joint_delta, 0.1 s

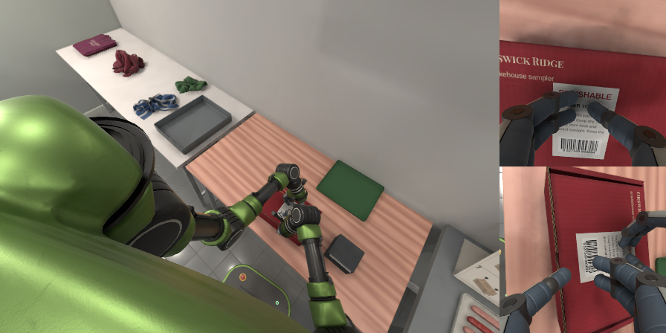R joints -36 -1 94 21 -96 36, 413 59 130, 42 23 -88, 91 -10 41, 24, tips 0 -22 146, 12 20 147, -12 20 147. L joints -11 12 73 40 -82 90, 519 65 100, 0 0 -100, -10 -99 0, 11, tips 0 14 144, 12 -14 145, -12 -14 145. Torso joints 811. Base. Camera 92 39 1004, 46 30 -84, 54 -84 0

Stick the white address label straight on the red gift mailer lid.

R490410624456491526516t500493500i500509500m500509500 L494477548487561621501t500502501i500499501m500498500 B500500500
